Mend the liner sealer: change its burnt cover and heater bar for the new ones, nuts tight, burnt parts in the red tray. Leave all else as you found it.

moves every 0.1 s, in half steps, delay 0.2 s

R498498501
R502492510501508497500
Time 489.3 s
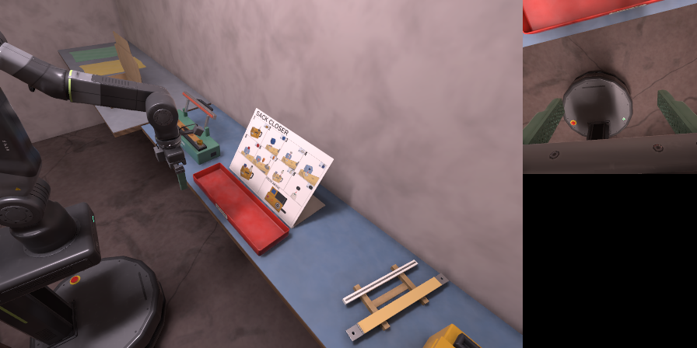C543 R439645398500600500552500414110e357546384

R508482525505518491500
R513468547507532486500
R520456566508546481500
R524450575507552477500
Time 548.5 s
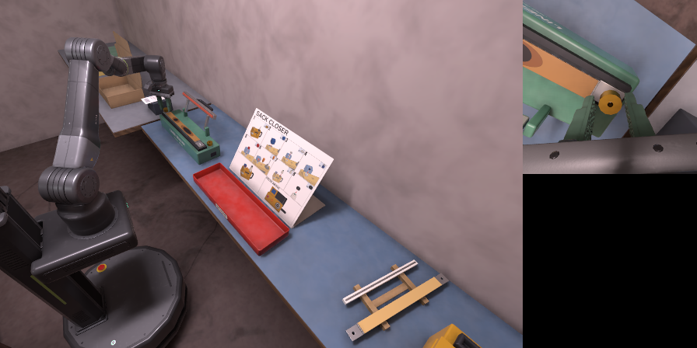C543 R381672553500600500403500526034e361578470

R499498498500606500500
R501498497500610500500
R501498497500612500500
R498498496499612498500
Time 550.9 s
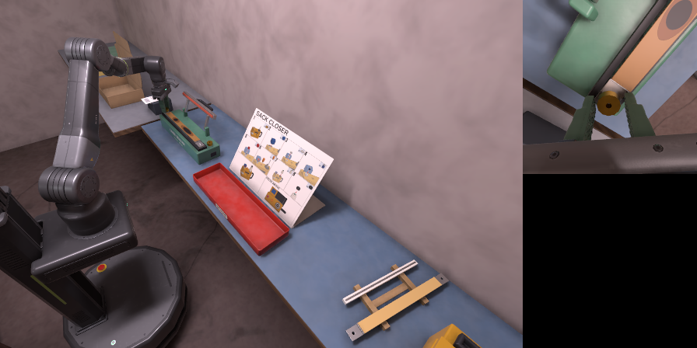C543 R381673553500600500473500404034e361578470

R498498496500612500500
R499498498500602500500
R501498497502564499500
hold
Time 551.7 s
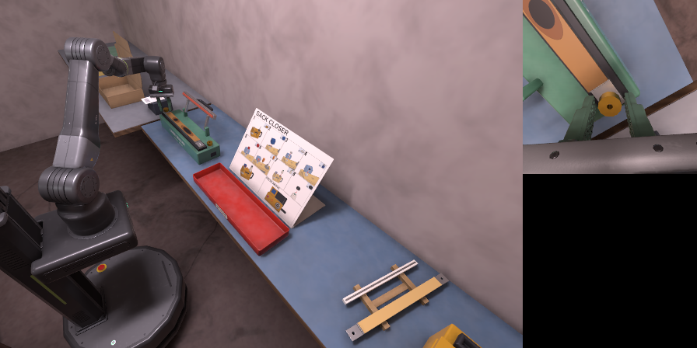C543 R381673553500600500401500483034e360578470

hold
hold
hold
R499498498500492500500
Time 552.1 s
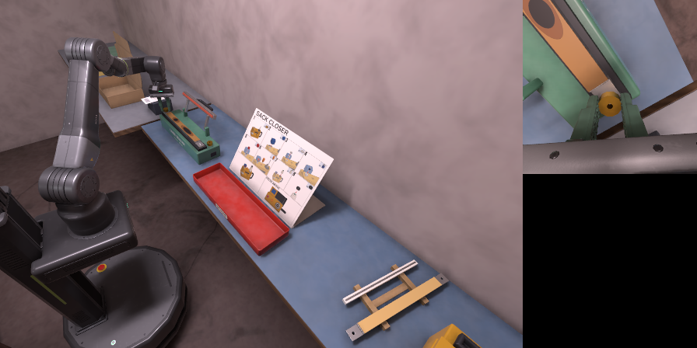C543 R381673553500600500401500483024e360578470

R499498498500454500500
R499498498500412500500
R498498496500392500500
R498496496500390500500
R498496496500390500500
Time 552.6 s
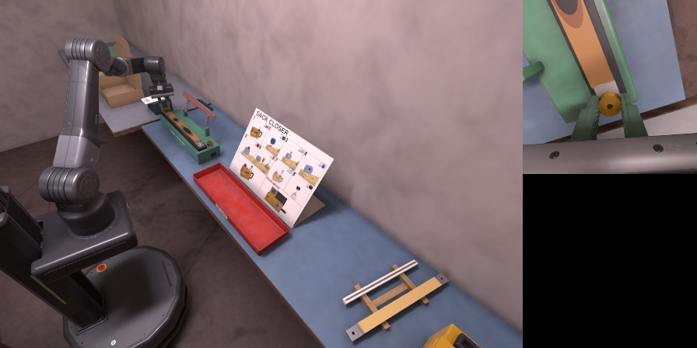C543 R382673553500600500413500451024e361578470

R498496496500390500500
R498496496500388500500
R498496496500388500500
R497496495500390500500
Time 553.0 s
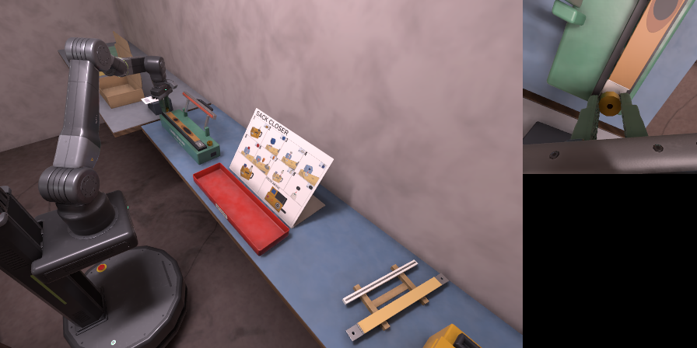C543 R382673553500600500478500403024e361578470

R497496495500390500500
R497496495500390500500
R497496495500388500500
R497496495500388500500
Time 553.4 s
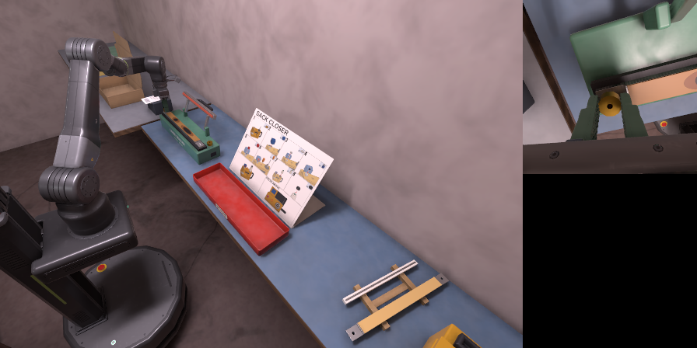C543 R382673554500600500557500418024e361578470

R497496495500390500500
R497494495500390500500
R499494494500388500500
R499494494500388500500
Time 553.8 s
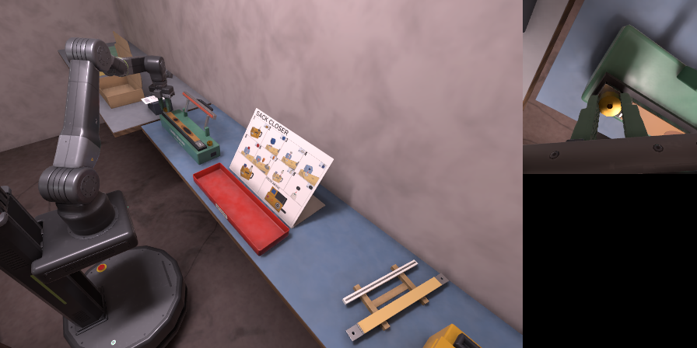C543 R381673554500600500599500488024e361578470

R499494494500390500500
R499494494500390500500
R499494494500390500500
R499494494500390500500
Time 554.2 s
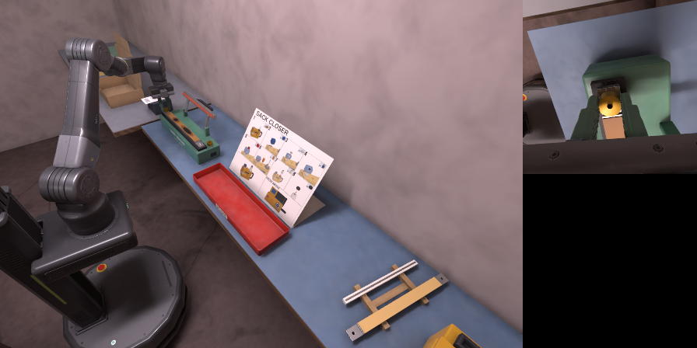C543 R381673554500600500576500565024e361578470

R500494496500388500500
R500494496500388500500
R500494496500390500500
R500494496500390500500
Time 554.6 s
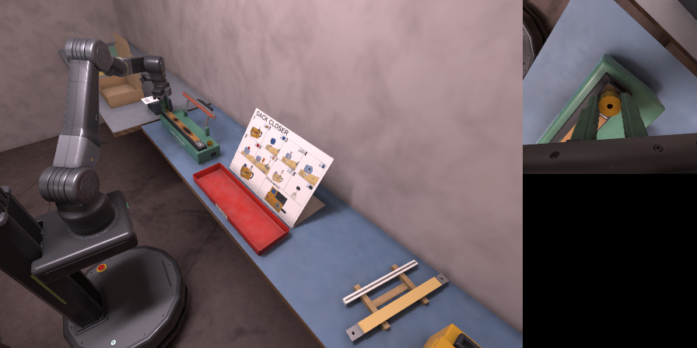C543 R381673553500600500502500600024e360578470

R500494496500388500500
R500492496500388500500
R501492497500398500500
R501492497500436500500
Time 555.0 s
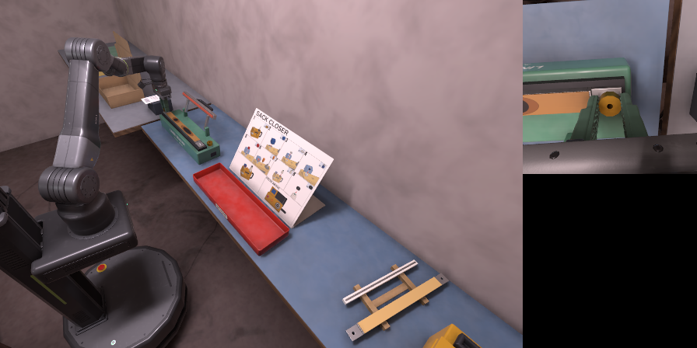C543 R381673553500600500427500568024e360578470

hold
hold
hold
R499492498500500500510
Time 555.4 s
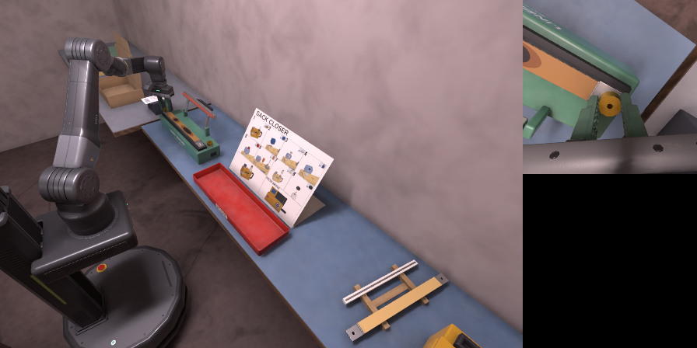C543 R381673553500600500403500526024e360578470

hold
hold
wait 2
R498502496
R500502496500524500500
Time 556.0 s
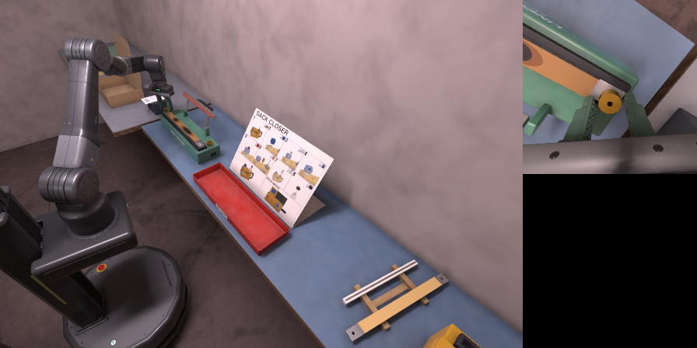C543 R381671553500600500403500526034e360577470

R500500496500568500500
R498498496500600500500
R499498498500610500500
R499498498500610500500
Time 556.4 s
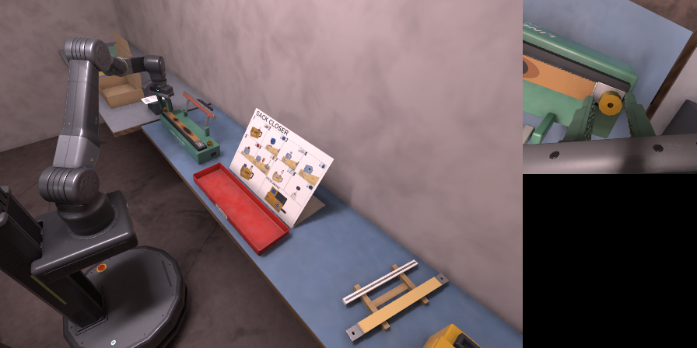C543 R381672553500600500412500548034e361578470

R501498497500610500500
R498498496500612500500
R498498496500612500500
R499498498499610498500
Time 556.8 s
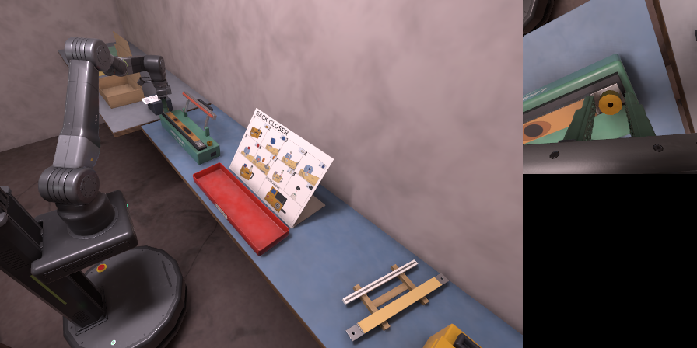C543 R381672553500600500476500597034e361578470

R501498497499610498500
R499500498500610500500
R499498498500610500500
R499498498500612500500
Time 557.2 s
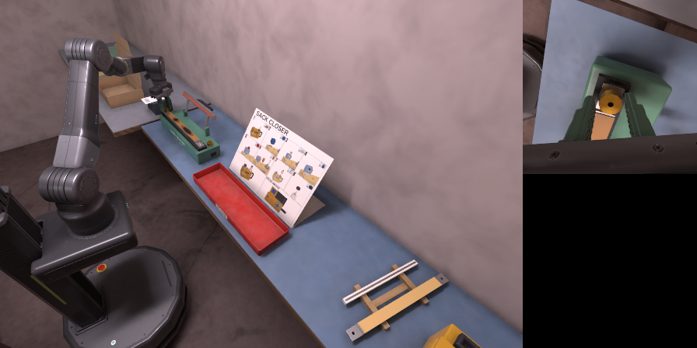C543 R381672553500600499556500583034e360578470

R498498496500612500500
R500498496500610500500
R501498497500610500500
R499500498502610499500
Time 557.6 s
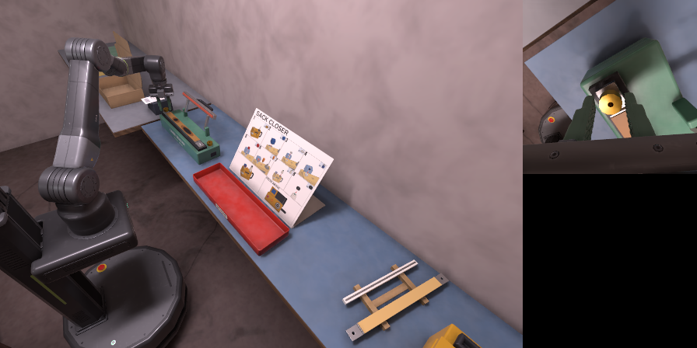C543 R381672553500600499599500514034e360578470

R499500498502610499500
R499498498500610500500
R499496498500612500500
R499498498500612500500
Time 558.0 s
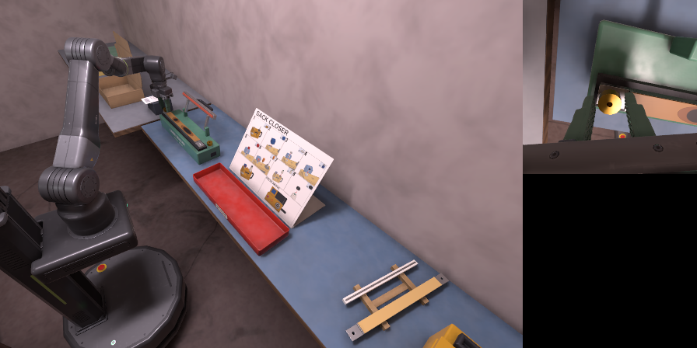C543 R381673553500600500577500436034e360578470

R501498497500610500500
R501498497500610500500
R498498496502610499500
R498498496502610499500
